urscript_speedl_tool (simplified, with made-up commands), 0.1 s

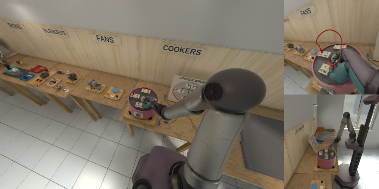R 2 607 395, -75 64 16, 18 -4 98, 1, tips 18 35 106, 19 57 107, 6 43 74, -10 40 65, -21 39 59. Base. Camera 796, 0 78 62, 100 0 0

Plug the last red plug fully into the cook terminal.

speedl(in_tool([0.000, 0.000, 0.000, 0.00, 0.00, 0.00]), a=5)
rq_move(255)
set_thumb([0.005, 0.024, -0.019])
set_index([0.005, -0.023, -0.019])
set_middle([0.000, 0.000, 0.000])
set_ring([0.000, 0.000, -0.013])
set_little([0.009, 0.000, -0.019])
set_base([0.000, 0.000, 0.00])
